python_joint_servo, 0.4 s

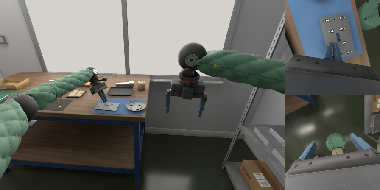R joints 96 36 -81 118 -81 99 -98, 639 -49 231, 0 0 -100, 0 -100 0, 110. L joints 81 40 -82 47 112 -95 -105, 974 449 31, -19 -46 -87, -93 38 0, 4. Torso joints 615. Camera 154 20 550, 86 17 -47, 19 -98 0
right.servo_j([1.673, 0.637, -1.419, 2.055, -1.407, 1.719, -1.705])
right.gripper.move(0.110)
left.servo_j([1.416, 0.700, -1.426, 0.817, 1.956, -1.657, -1.838])
left.gripper.move(0.004)
torso.move(0.615)

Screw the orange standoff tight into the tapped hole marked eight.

right.servo_j([1.673, 0.635, -1.418, 2.055, -1.406, 1.720, -1.704])
left.servo_j([1.404, 0.731, -1.410, 0.868, 1.962, -1.602, -1.728])
left.gripper.move(0.019)
